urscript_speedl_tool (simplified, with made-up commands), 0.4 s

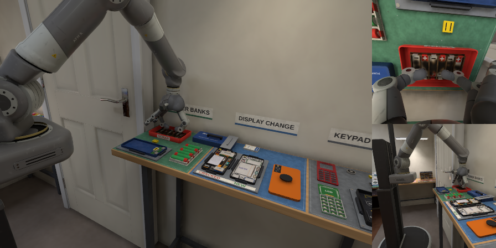R -58 373 924, -3 100 2, -88 -4 47, 32, tips 0 -29 158, 30 126 156, 0 26 161, -30 122 159. Base. Camera 406, 1 35 94, 100 -2 0

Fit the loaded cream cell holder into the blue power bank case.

speedl(in_tool([0.001, 0.003, -0.068, 0.00, 0.00, 0.00]), a=5)
rq_move(198)
set_thumb([0.000, 0.000, 0.000])
set_index([0.000, -0.002, 0.002])
set_middle([0.000, 0.000, 0.000])
set_ring([0.000, 0.002, -0.002])
set_base([0.000, 0.000, 0.000])
